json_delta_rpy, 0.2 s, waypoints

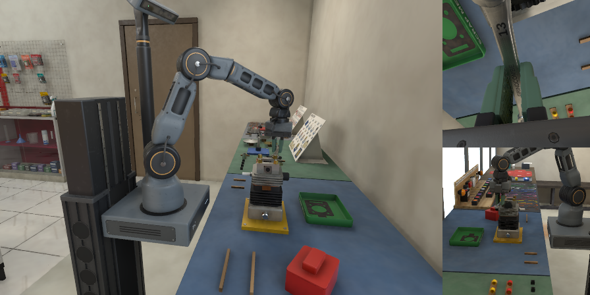R 443 205 225, 0 -1 -100, -99 17 0, 13. Base. Camera 382 -715 456, -16 96 -25, 99 17 1

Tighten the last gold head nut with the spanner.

{"arm": {"position": {"x": 11.6, "y": -2.5, "z": 0.5}, "rotation": {"roll": 0.1, "pitch": -0.5, "yaw": -8.5}, "grip": 0.00}}
